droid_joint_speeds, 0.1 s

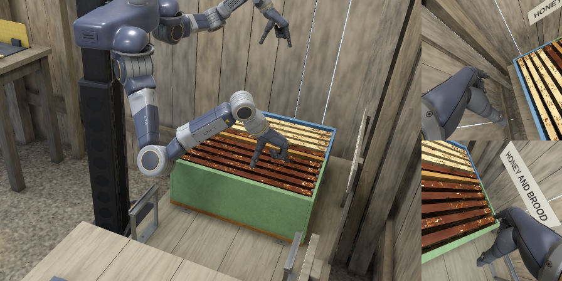R joints 51 48 -46 96 48 -88 -15, 536 -277 282, 4 -5 -100, 90 44 1, 72, tips 15 -12 123, 15 106 124, 6 43 74, -10 40 66, -21 39 60. L joints 59 90 -51 96 72 -97 29, 511 297 480, 0 0 -100, -100 0 0, 72, tips 15 12 123, 15 -106 124, 6 -43 74, -10 -40 66, -21 -39 59. Torso joints 553. Base. Camera 477 -1337 983, -11 85 -52, 99 16 6

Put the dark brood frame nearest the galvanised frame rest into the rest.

[0.08, -0.01, -0.07, -0.02, 0.12, 0.03, 0.00, 0.25, 0.000, 0.000, 0.000, 0.000, 0.000, 0.000, 0.000, 0.000, 0.000, 0.000, 0.000, 0.000, 0.000, 0.000, 0.000, -0.01, 0.02, 0.01, -0.02, 0.01, -0.01, 0.00, 0.25, 0.000, 0.000, 0.000, 0.000, 0.000, 0.000, 0.000, 0.000, 0.000, 0.000, 0.000, 0.000, 0.000, 0.000, 0.000, -0.010, 0.000, 0.000, 0.00]
